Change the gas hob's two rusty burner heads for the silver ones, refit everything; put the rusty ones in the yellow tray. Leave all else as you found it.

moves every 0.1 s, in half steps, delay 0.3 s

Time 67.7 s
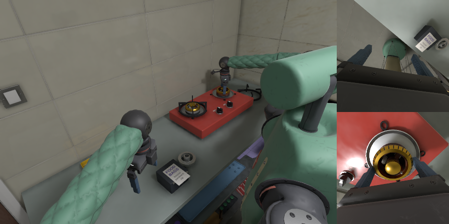C533 R592683603500600500510500600104e687606522 L472638367500600500540500592110e434603248

R585490447e558480444
R584506450e554490446
R575514455
R560528465
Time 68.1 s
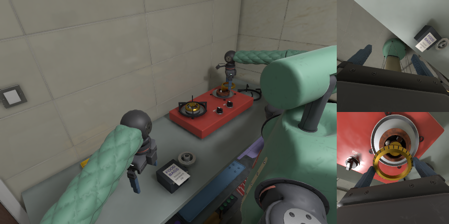C533 R599673599500600500510500600104e696603514 L472638367500600500540500592110e434603248

R547540472
R533552479
R519554487
R508544493
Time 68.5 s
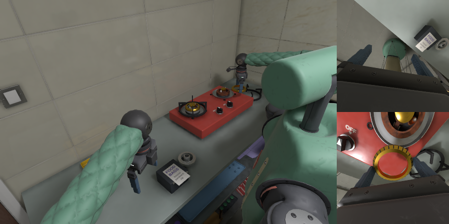C533 R616676589500600500510500600104e707600502 L472638367500600500540500592110e434603248

R503530497e493514511
R501518497e492510512
R501510497500500500510e495508508
Re493504509
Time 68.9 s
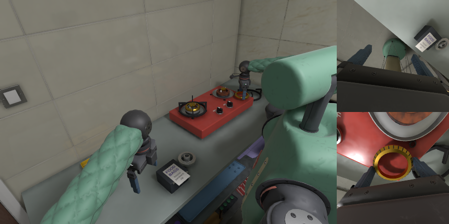C533 R622689585500600500510500600104e709600500 L472638367500600500540500592110e434603248

R501498497
hold
hold
hold
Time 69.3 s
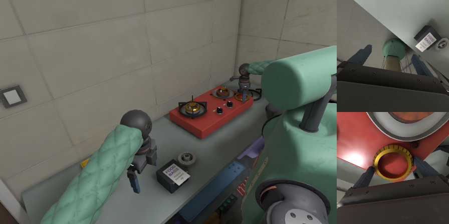C533 R622693585500600500510500600110e709601500 L472638367500600500540500592110e434603248

hold
R501468497
R499440498
R491422503
R476418511e489504515
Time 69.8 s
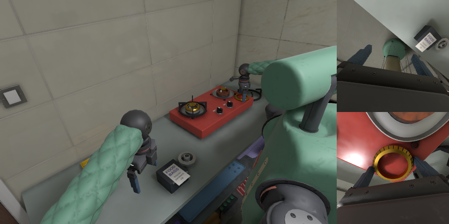C533 R622693585500600500510500600110e709601501 L472638367500600500540500592110e434603248

R452436526
R431456539
R422476542
R422484544
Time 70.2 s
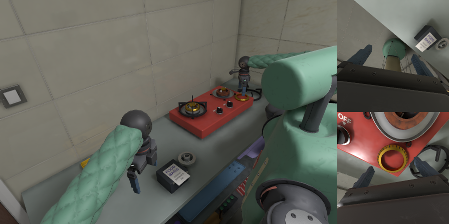C533 R620678587500600500510500600110e709600500 L472638366500600500540500592110e434603248

R429488539
R443492530e446522550
R453498524e455524540
R466504517
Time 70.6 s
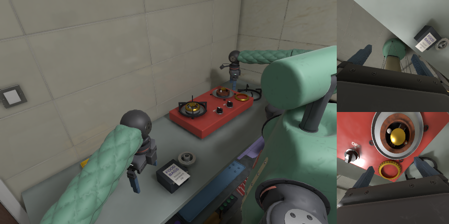C533 R606673595500600500510500600110e697602513 L472638367500600500540500592110e434603249

R480508510
R491508503
R497504499
hold
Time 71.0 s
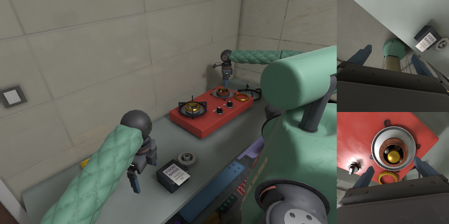C533 R594672602500600500510500600110e689606520 L472638367500600500540500592110e434603248

hold
R501518497
R501540497
R501550497502498499500
